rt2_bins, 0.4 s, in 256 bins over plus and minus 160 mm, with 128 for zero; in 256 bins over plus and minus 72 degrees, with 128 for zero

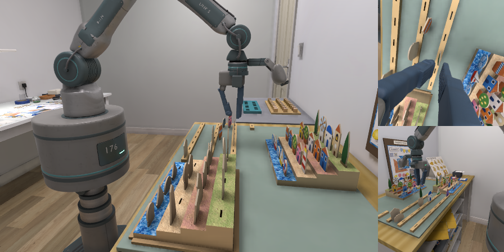R 599 158 132, 0 0 -100, 96 27 0, 14. Base. Camera 822 -616 335, -45 85 -29, 89 46 -3

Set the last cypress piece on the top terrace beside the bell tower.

0 128 128 109 128 128 129 215 128 128 128
